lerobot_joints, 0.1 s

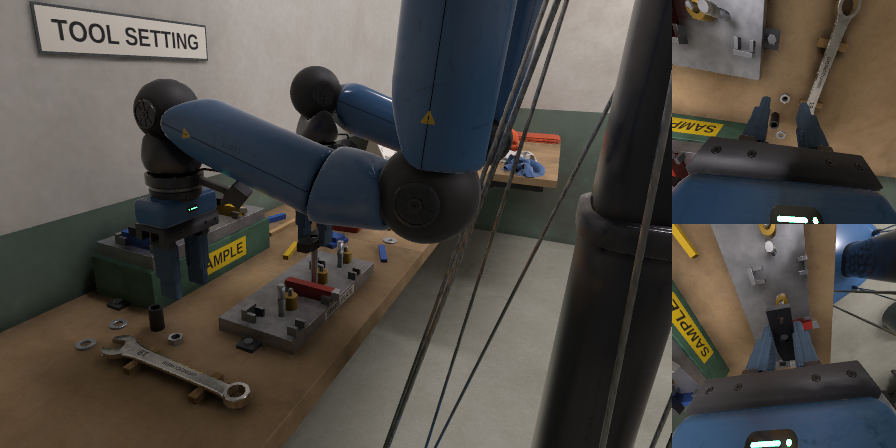R joints -47 -1 112 0 -111 -43, 310 32 119, 0 0 -100, -100 0 0, 27. L joints 3 -5 112 0 -107 -3, 400 230 100, 0 0 -100, 0 100 0, 38. Torso joints 826. Base. Camera -16 622 375, 41 -85 -33, -89 -45 3
{"right_j1.pos": -47.2, "right_j2.pos": -1.4, "right_j3.pos": 111.7, "right_j4.pos": -0.2, "right_j5.pos": -110.5, "right_j6.pos": -43.1, "right_grip.pos": 29, "left_j1.pos": 2.7, "left_j2.pos": -5.0, "left_j3.pos": 111.9, "left_j4.pos": 0.1, "left_j5.pos": -106.9, "left_j6.pos": -2.5, "left_grip.pos": 41, "t1.pos": 826.4, "forward.pos": 0.0, "left.pos": 0.0, "turn_left.pos": 0.0}

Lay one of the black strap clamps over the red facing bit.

{"right_j1.pos": -47.2, "right_j2.pos": -2.1, "right_j3.pos": 108.6, "right_j4.pos": -0.2, "right_j5.pos": -106.7, "right_j6.pos": -43.1, "right_grip.pos": 20, "left_j1.pos": 2.7, "left_j2.pos": -5.0, "left_j3.pos": 111.9, "left_j4.pos": 0.1, "left_j5.pos": -106.9, "left_j6.pos": -2.6, "left_grip.pos": 41, "t1.pos": 826.4, "forward.pos": 0.0, "left.pos": -0.1, "turn_left.pos": 0.0}
